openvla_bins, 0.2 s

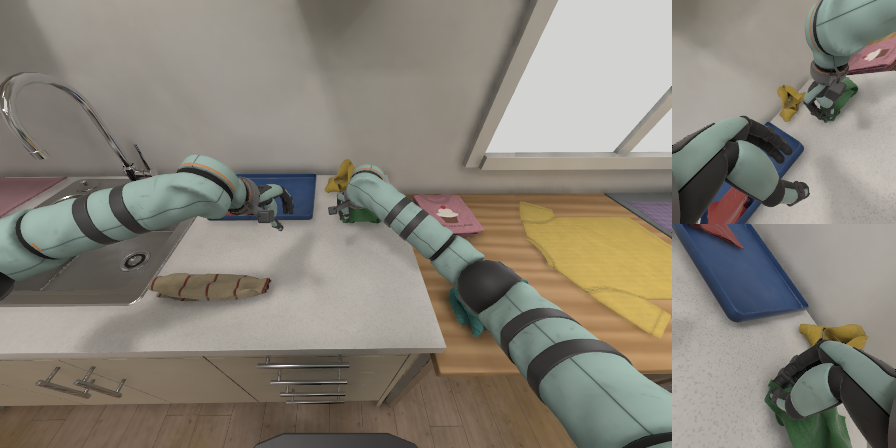R 24 -19 669, -1 71 70, -29 -67 68, 0, tips 14 36 102, 17 48 104, 3 48 103. L -116 -13 501, 18 63 76, -26 77 -58, 35, tips 12 -16 105, 18 -63 105, 3 -63 106. Base. Head 0 35. Camera 1364, 0 -73 -68

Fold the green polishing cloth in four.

128 128 128 128 128 128 0 129 132 125 128 125 126 128 127 127 128 128 128 128 128 128 110 128 128 128 128 128 128 128 128 128 128 128 128 128 128
